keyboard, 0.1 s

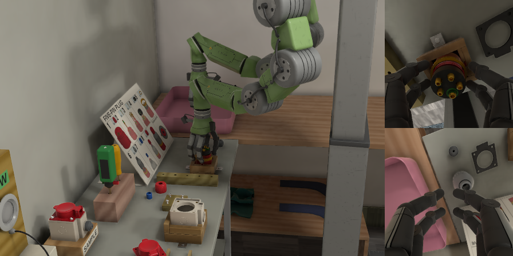R 7 643 1843, 0 100 0, -45 0 -89, 13, tips 19 -15 147, 18 15 146, -18 15 146, -18 -14 147. L 12 743 1590, 0 100 0, 58 0 82, 62, tips 18 39 146, 18 -39 146, -18 -39 146, -18 39 146. Base. Camera 1582, -1 37 93, 100 4 0

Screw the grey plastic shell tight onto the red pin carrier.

R> a2 f4 s5 q3 z17 thumb 0 -6 0 index 0 6 0 middle 0 6 0 ring 0 -5 0 L> r11 s1
